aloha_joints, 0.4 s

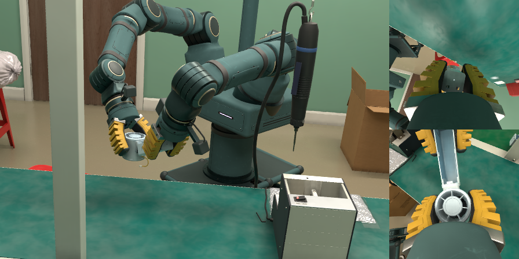R joints -18 77 17 50 13 39 102, 670 270 117, 9 75 -65, 100 -7 6, 51. L joints 36 63 50 40 145 -90 75, 677 369 150, -1 -47 -88, 99 -14 6, 27. Torso joints 7. Camera 1327 1143 615, -64 -67 -38, -74 67 7
[0.634, 1.101, 0.868, 0.704, 2.531, -1.569, 1.301, 0.30, -0.321, 1.336, 0.300, 0.881, 0.233, 0.676, 1.782, 0.59, 0.007]

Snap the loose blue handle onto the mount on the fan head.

[0.633, 1.101, 0.868, 0.695, 2.531, -1.575, 1.300, 0.21, -0.317, 1.338, 0.300, 0.887, 0.232, 0.670, 1.775, 0.48, 0.007]
